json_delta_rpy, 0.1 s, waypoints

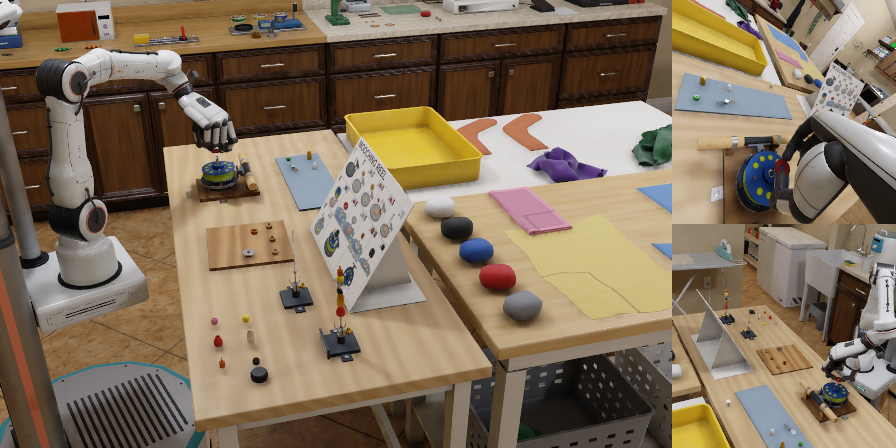R 519 148 127, 0 0 -100, 54 -84 0, 10, tips 24 43 155, 25 86 157, 9 63 91, -14 59 82, -31 58 74. Base. Camera -246 -1810 999, 46 75 -48, 85 -53 -2

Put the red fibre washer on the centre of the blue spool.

{"arm": {"position": {"x": -0.1, "y": -0.3, "z": -2.1}, "rotation": {"roll": 0.1, "pitch": -0.2, "yaw": -0.4}, "grip": 0.00, "thumb": {"thumb_x": 0.2, "thumb_y": 3.6, "thumb_z": -1.2}, "index": {"index_x": -0.4, "index_y": -3.5, "index_z": -1.4}, "middle": {"middle_x": 0.0, "middle_y": -0.5, "middle_z": 0.7}, "ring": {"ring_x": -0.2, "ring_y": 0.3, "ring_z": 0.0}, "little": {"little_x": 1.0, "little_y": -0.9, "little_z": 1.1}}, "base": {"forward": 0.1, "left": -0.4, "turn_left": 0.0}}
